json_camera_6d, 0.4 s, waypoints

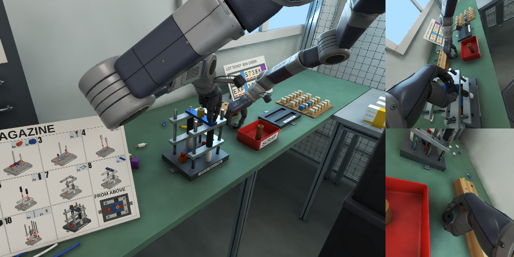R 191 -15 1185, -5 85 52, -99 4 -16, 23, tips 14 28 124, 24 66 125, 6 65 125, -10 43 56, -22 42 50. L 62 -37 853, -5 86 52, -35 47 -81, 23, tips 17 -29 124, 24 -66 125, 6 -67 124, -10 -40 62, -21 -39 56. Base. Camera 608, 5 -85 -52
{"right": {"position": [0.191, -0.015, 1.185], "rotation": [0.161, 0.517, -0.841, -0.986, 0.040, -0.164], "gripper": 0.023, "thumb": [0.014, 0.028, 0.124], "index": [0.024, 0.066, 0.125], "middle": [0.006, 0.065, 0.125], "ring": [-0.010, 0.043, 0.056], "little": [-0.022, 0.042, 0.050]}, "left": {"position": [0.062, -0.037, 0.853], "rotation": [0.937, 0.219, -0.273, -0.347, 0.470, -0.812], "gripper": 0.023, "thumb": [0.017, -0.029, 0.124], "index": [0.024, -0.066, 0.125], "middle": [0.006, -0.067, 0.124], "ring": [-0.010, -0.040, 0.062], "little": [-0.021, -0.039, 0.056]}, "base": [0.000, 0.000, 0.000]}

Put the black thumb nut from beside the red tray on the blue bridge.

{"right": {"position": [0.192, -0.015, 1.185], "rotation": [0.161, 0.517, -0.841, -0.986, 0.039, -0.165], "gripper": 0.007, "thumb": [0.017, 0.045, 0.119], "index": [0.022, 0.056, 0.123], "middle": [0.006, 0.059, 0.122], "ring": [-0.010, 0.043, 0.056], "little": [-0.021, 0.041, 0.051]}, "left": {"position": [0.062, -0.036, 0.855], "rotation": [0.580, 0.447, -0.681, -0.813, 0.263, -0.520], "gripper": 0.007, "thumb": [0.016, -0.048, 0.118], "index": [0.022, -0.056, 0.122], "middle": [0.005, -0.057, 0.121], "ring": [-0.010, -0.041, 0.058], "little": [-0.021, -0.040, 0.053]}, "base": [0.000, 0.000, 0.000]}
